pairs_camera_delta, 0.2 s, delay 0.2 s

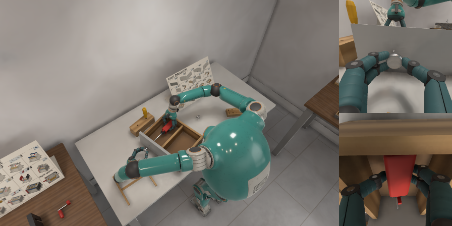R -10 94 1598, -19 76 62, 79 49 -37, 34, tips 0 -21 142, 12 30 148, -12 30 148. L -169 260 1475, 62 -62 48, 78 49 -39, 20, tips 0 19 144, 12 -19 146, -12 -18 145. Base. Camera 1403, -2 -60 -80

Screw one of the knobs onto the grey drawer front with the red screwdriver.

R: position x=-4 y=+3 z=-4 rotation rx=-0.1 ry=-0.1 rz=+0.0 grip=-15 thumb thumb_x=+0 thumb_y=+38 thumb_z=-24 index index_x=+0 index_y=-40 index_z=-17 middle middle_x=+0 middle_y=-40 middle_z=-16 | L: position x=+0 y=+0 z=+0 grip=-15 thumb thumb_x=+0 thumb_y=-32 thumb_z=-17 index index_x=+0 index_y=+28 index_z=-14 middle middle_x=+0 middle_y=+28 middle_z=-14 | base forward=+0 left=+0 turn_left=+0.0
